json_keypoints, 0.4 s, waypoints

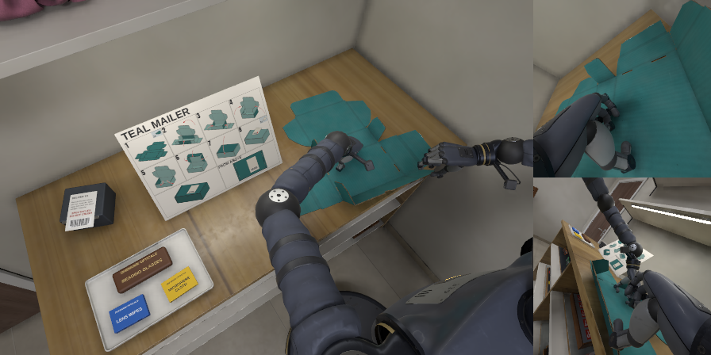R 399 -306 83, 25 50 -83, 36 75 56, 30, tips 16 16 107, 16 78 108, 6 44 75, -10 40 66, -22 39 60. L 562 -159 -1, 0 0 -100, -42 91 0, 29, tips 16 -16 107, 16 -78 107, 6 -43 74, -10 -40 66, -22 -39 59. Base. Camera 146 311 870, 47 -19 -86, -39 -92 -1
{"right": {"points": [368.9, -366.1, 183.1, 389.8, -324.9, 69.7, 407.7, -287.8, 97.3], "thumb": [15.8, 16.0, 107.2], "index": [15.9, 77.5, 107.7], "middle": [6.2, 43.6, 74.7], "ring": [-10.0, 40.4, 65.8], "little": [-21.5, 39.3, 59.6]}, "left": {"points": [561.2, -159.4, 119.1, 551.3, -136.5, -0.9, 571.9, -181.5, -1.0], "thumb": [15.8, -16.0, 106.8], "index": [16.0, -77.7, 107.2], "middle": [5.9, -43.2, 73.9], "ring": [-9.8, -40.0, 66.1], "little": [-21.5, -39.0, 59.5]}, "base": [0.0, 0.0, 0.000]}

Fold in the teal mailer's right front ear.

{"right": {"points": [372.8, -371.7, 181.4, 393.5, -329.8, 68.2, 411.2, -293.5, 95.3], "thumb": [15.8, 16.1, 107.4], "index": [15.9, 77.6, 107.8], "middle": [6.2, 43.6, 74.8], "little": [-21.0, 39.3, 59.0]}, "left": {"points": [561.2, -157.7, 98.7, 551.0, -134.8, -21.3, 571.5, -180.7, -21.3], "thumb": [16.7, -15.5, 107.6], "index": [15.5, -77.7, 108.1], "middle": [6.0, -43.0, 74.2], "ring": [-9.9, -40.2, 66.1], "little": [-21.5, -39.4, 60.0]}}
